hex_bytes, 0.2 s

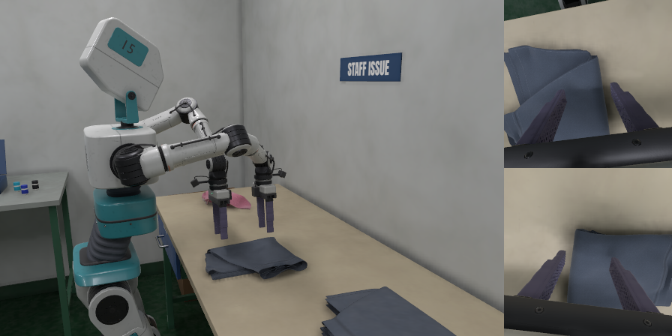R 45 556 1504, 4 99 -10, 35 -11 -93, 73. L -122 556 1443, 4 99 -11, -34 11 93, 73. Base. Camera 1441, 0 21 98, 100 2 0

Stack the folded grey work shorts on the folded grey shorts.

7E47EA8A58008008006DB7F98128A28008008006D1800800800
